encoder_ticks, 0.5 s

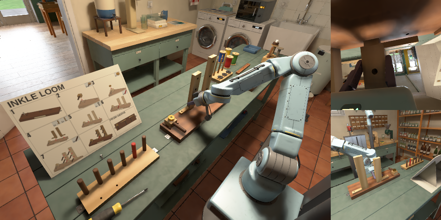R joints 72 46 101 136 -120 61 71, 502 -15 79, 72 -1 -69, -1 100 -2, 49. Torso joints 345. Camera 140 576 601, 51 -57 -65, -72 -70 5
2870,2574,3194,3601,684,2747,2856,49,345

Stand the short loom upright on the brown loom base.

2845,2587,3157,3608,651,2751,2881,40,345
